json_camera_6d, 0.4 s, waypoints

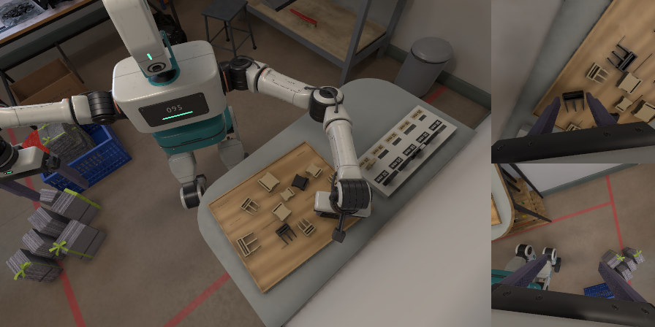R -520 74 718, 11 49 87, -97 25 -2, 128. L 263 152 787, 14 33 93, -98 -11 18, 65. Base. Camera 833, -11 -49 -87
{"right": {"position": [-0.520, 0.074, 0.718], "rotation": [0.228, 0.836, -0.500, -0.968, 0.252, -0.020], "gripper": 0.128}, "left": {"position": [0.263, 0.152, 0.787], "rotation": [-0.163, 0.937, -0.309, -0.977, -0.109, 0.184], "gripper": 0.065}, "base": [0.000, 0.000, 0.000]}

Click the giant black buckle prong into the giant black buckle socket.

{"right": {"position": [-0.520, 0.074, 0.718], "rotation": [0.228, 0.836, -0.500, -0.968, 0.252, -0.020], "gripper": 0.128}, "left": {"position": [0.265, 0.162, 0.808], "rotation": [-0.171, 0.936, -0.308, -0.975, -0.116, 0.189], "gripper": 0.065}, "base": [0.000, 0.000, 0.000]}
